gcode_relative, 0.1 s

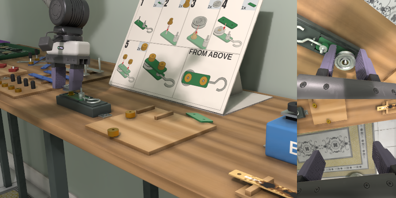R 446 36 306, -5 40 -92, 100 5 -3, 94. L 63 201 55, 7 -18 -98, -93 -36 0, 40. Camera 940 -272 291, -74 61 -28, 65 76 -4

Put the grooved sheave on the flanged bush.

T2 G91 G1 X0.0 Y0.2 Z-2.1 A0.3 B0.0 C-0.3 S0.7
